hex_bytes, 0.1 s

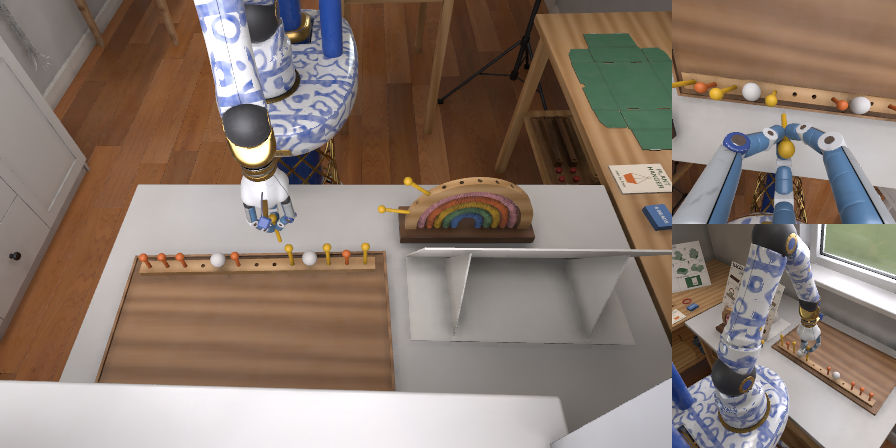R -152 702 521, 2 100 -3, -92 3 40, 3, tips 0 -7 146, 9 4 147, -9 5 146. Base. Camera 836, -4 81 59, 100 4 0

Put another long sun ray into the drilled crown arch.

71679F75B8267FF736FFF800800800800800800800800800800800800
